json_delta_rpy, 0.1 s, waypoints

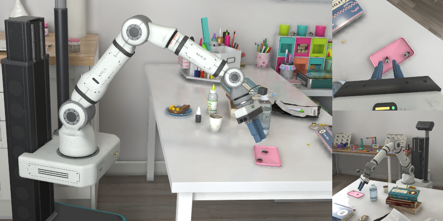R 748 -6 56, 51 -18 -84, -33 -95 0, 27. Base. Camera 827 -1571 662, -24 91 -32, 96 27 4

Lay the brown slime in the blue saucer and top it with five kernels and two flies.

{"arm": {"position": {"x": 6.9, "y": -0.1, "z": -2.1}, "rotation": {"roll": 0.0, "pitch": -0.4, "yaw": 0.1}}, "base": {"forward": -0.1, "left": 0.0, "turn_left": 0.0}}
